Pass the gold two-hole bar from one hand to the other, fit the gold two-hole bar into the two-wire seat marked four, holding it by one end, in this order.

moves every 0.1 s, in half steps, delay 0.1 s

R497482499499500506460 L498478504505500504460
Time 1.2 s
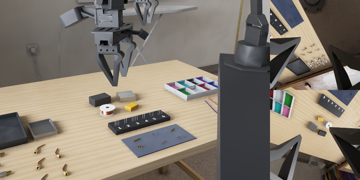C523 R508541490502600500473501404066 L490556391501600498473498404066

R495488496496498505460 L500482507505508504460
R491494489492496505466 L502488513505522504461
R485504481484494505500 L508496519505542504500
R481518474478492503500 L513506527503560505500
R478528469475490502500 L517514534504572507500
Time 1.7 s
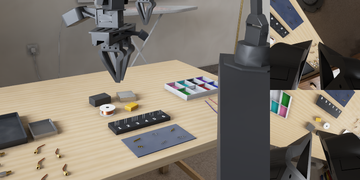C523 R506543487501600494477495403014 L490557392500600498456499410015

R477532468472488501500 L520518537503578508500
R475534466472488501500 L520518537503580508500
R476534463471488502500 L518520536502582506500
R475534466471490502500 L517520537502580506500
R475532466471490502500 L515518538502580506500
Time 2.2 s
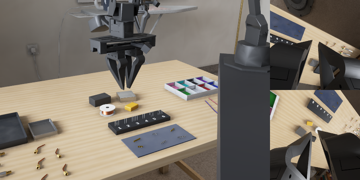C523 R502552479503597475486475404014 L494565398496600498412496452015

R475532466472490504500 L515516541502580506500
R474532467472490504500 L516514542500580507500
R474532464470490505500 L517514541501580509500
R474532464470490505500 L517514541501580509500
R474530464470490505500 L517514541500580507500
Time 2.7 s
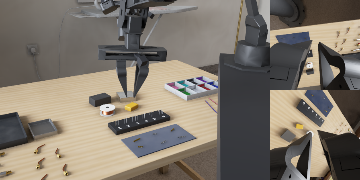C523 R498559473505591459494459409014 L497571403493600498400493501015

R473530465470490505500 L516516542500580507500
R473528465469492508500 L515518541500580507500
R468526466469492508500 L515520541500580507500
R465522465469492511500 L516522542497580507500
R467522464470492510500 L517524541497580507500
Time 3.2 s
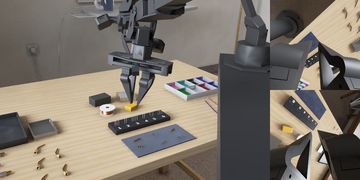C523 R495568466508582443502442418014 L500578408490599499417492555015

R465520465469494511500 L517528541497580507500
R464518464469494511500 L518532543498580508500
R464518464469494511500 L516540542498580508500
R465518465470494512500 L517548541497580507500
R465516465470494512500 L516562540497576507500
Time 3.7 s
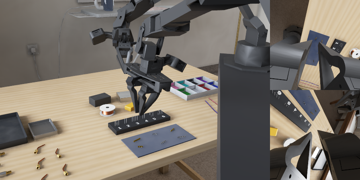C523 R490576459508569428509428431014 L503589414487599500459495591015

R467514467472494511500 L514574536497570507500
R470508472476496511500 L512572533500560507500
R474502479479496509500 L510560530502548506500
R477494484484498508500 L507536526503534505500
hold
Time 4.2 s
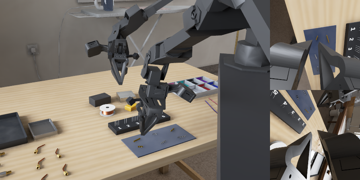C523 R487582453509559419514419443014 L506606416485599501497499600015

hold
hold
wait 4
L500488519
L501496521
L503504522
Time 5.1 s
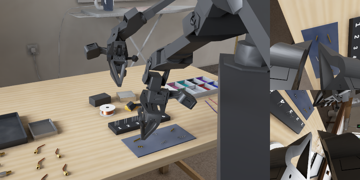C523 R487582453509557418514418444014 L506608417484599501500499600015

L503506522
L504506524
L503504522
L503496522
L501490521
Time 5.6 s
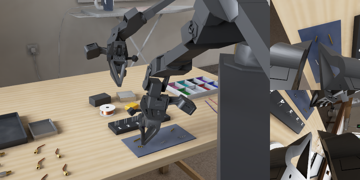C523 R487582453509557418514418444014 L506613418484599501501499600015

hold
hold
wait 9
L500484512
L500488507
hold
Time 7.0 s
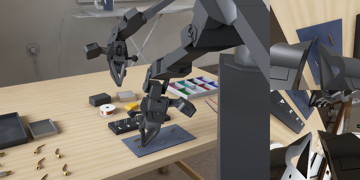C523 R487582453509557418514418444014 L506614418484599502501498600015

hold
hold
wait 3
L499480510506500501485
hold
hold
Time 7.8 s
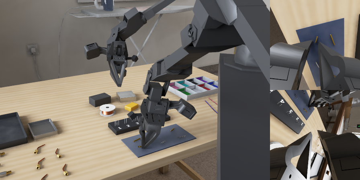C523 R487582453509557418514418444014 L506615418484599502502498600001

hold
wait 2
R493482497 L498458508
R497486492497500507500 L499434510
R506490487497498507500 L503406522514496503500
R516494480 L503380541527492504500
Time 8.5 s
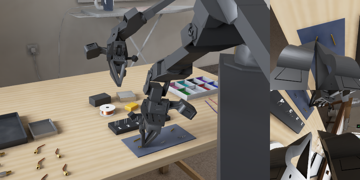C523 R487582453508557418515418444014 L507614416484599500501500600001

R523494473497496507500 L504382562540488507500
R524494468497494507500 L509400573548488507500
R524488468 L512420581551488509500
R523484469 L513430582553488508500
R521482470497496509500 L511434583553486508500
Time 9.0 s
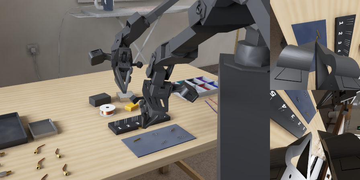C523 R492588449511557418516418445014 L507602425480596520493478597001

R519478471 L512432581555488507500
R518476472497496509500 L510432577553488504500
R514474474497496509500 L511432572550490503500
R509474477 L508436564543494503500
R506470480 L509438554534496504500
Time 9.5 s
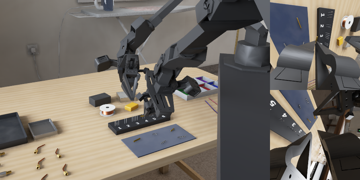C523 R498591445512557419517418445014 L509599437474586545483450585001

L509444539524500504500
L507450526517500504500
R492464491 L506456520
hold
hold
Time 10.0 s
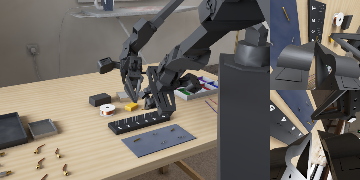C523 R499591444512557419518418446014 L509597441472581552483443580001

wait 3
R494472487495498508500
R500482481496498505500
R507494474495498503500
R514506470496498501500
R516516470
